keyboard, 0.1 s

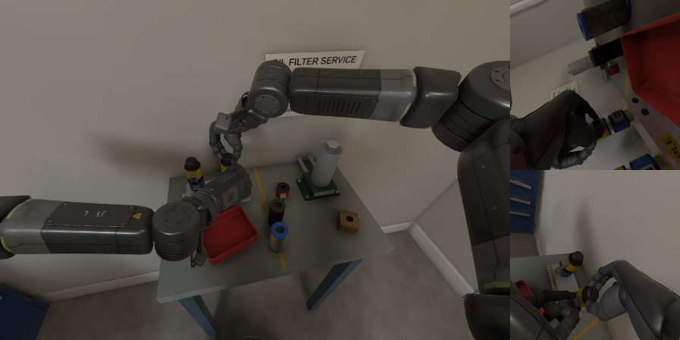R -60 346 398, 0 100 -1, -79 1 62, 23, tips 15 27 124, 24 65 125, 6 65 125, -10 40 66, -21 39 59. L -52 379 366, -20 31 93, -98 0 -21, 4, tips 16 -33 124, 16 -60 125, 7 -45 62, -10 -43 56, -22 -42 51. Base. Head -12 38. Camera 1307, 2 70 71, 100 -2 0

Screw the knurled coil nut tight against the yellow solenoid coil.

R> a1 s1 e9 x17 thumb 0 3 -1 index -1 -1 0 middle 0 -2 0 little 1 0 0 L> x4
